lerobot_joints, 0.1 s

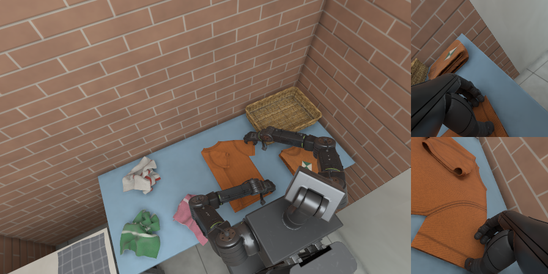R joints 53 43 -78 75 68 -32 -15, 587 -214 14, 10 -9 -99, 71 70 1, 32, tips 13 16 104, 18 61 105, 3 62 105, -10 63 102, -23 64 92. L joints 49 13 -99 104 40 -48 9, 269 -136 13, 1 0 -100, 1 100 0, 33, tips 12 -16 104, 18 -62 105, 4 -62 105, -11 -63 102, -23 -64 91. Torso joints 779. Base. Camera -11 277 1328, 50 -17 -85, -42 -90 -7
{"right_j1.pos": 53.1, "right_j2.pos": 43.1, "right_j3.pos": -78.4, "right_j4.pos": 75.1, "right_j5.pos": 68.4, "right_j6.pos": -31.6, "right_j7.pos": -14.8, "right_grip.pos": 40, "right_thumb_x.pos": 12.6, "right_thumb_y.pos": 16.5, "right_thumb_z.pos": 104.3, "right_index_x.pos": 17.8, "right_index_y.pos": 61.2, "right_index_z.pos": 105.4, "right_middle_x.pos": 3.2, "right_middle_y.pos": 61.9, "right_middle_z.pos": 105.3, "right_ring_x.pos": -10.4, "right_ring_y.pos": 62.7, "right_ring_z.pos": 102.0, "right_little_x.pos": -22.9, "right_little_y.pos": 64.2, "right_little_z.pos": 91.7, "left_j1.pos": 48.5, "left_j2.pos": 12.7, "left_j3.pos": -99.1, "left_j4.pos": 104.3, "left_j5.pos": 40.5, "left_j6.pos": -47.7, "left_j7.pos": 8.6, "left_grip.pos": 41, "left_thumb_x.pos": 12.2, "left_thumb_y.pos": -16.3, "left_thumb_z.pos": 104.2, "left_index_x.pos": 17.8, "left_index_y.pos": -61.8, "left_index_z.pos": 105.0, "left_middle_x.pos": 3.6, "left_middle_y.pos": -62.1, "left_middle_z.pos": 105.1, "left_ring_x.pos": -10.7, "left_ring_y.pos": -62.8, "left_ring_z.pos": 102.5, "left_little_x.pos": -23.4, "left_little_y.pos": -64.3, "left_little_z.pos": 91.4, "t1.pos": 779.3, "forward.pos": 0.0, "left.pos": 0.0, "turn_left.pos": 0.0}

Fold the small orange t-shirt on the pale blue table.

{"right_j1.pos": 53.1, "right_j2.pos": 42.7, "right_j3.pos": -78.5, "right_j4.pos": 74.4, "right_j5.pos": 68.7, "right_j6.pos": -31.6, "right_j7.pos": -15.1, "right_grip.pos": 35, "right_thumb_x.pos": 12.6, "right_thumb_y.pos": 19.9, "right_thumb_z.pos": 104.3, "right_index_x.pos": 17.8, "right_index_y.pos": 57.6, "right_index_z.pos": 105.4, "right_middle_x.pos": 3.2, "right_middle_y.pos": 58.4, "right_middle_z.pos": 105.3, "right_ring_x.pos": -10.4, "right_ring_y.pos": 59.3, "right_ring_z.pos": 102.0, "right_little_x.pos": -22.9, "right_little_y.pos": 60.7, "right_little_z.pos": 91.7, "left_j1.pos": 48.4, "left_j2.pos": 12.9, "left_j3.pos": -99.2, "left_j4.pos": 104.0, "left_j5.pos": 40.6, "left_j6.pos": -47.4, "left_j7.pos": 8.4, "left_grip.pos": 36, "left_thumb_x.pos": 12.7, "left_thumb_y.pos": -19.7, "left_thumb_z.pos": 104.2, "left_index_x.pos": 17.8, "left_index_y.pos": -59.3, "left_index_z.pos": 105.0, "left_middle_x.pos": 3.6, "left_middle_y.pos": -58.6, "left_middle_z.pos": 105.1, "left_ring_x.pos": -10.7, "left_ring_y.pos": -58.3, "left_ring_z.pos": 102.5, "left_little_x.pos": -23.4, "left_little_y.pos": -59.8, "left_little_z.pos": 91.4, "t1.pos": 778.6, "forward.pos": 0.0, "left.pos": -0.2, "turn_left.pos": 0.0}
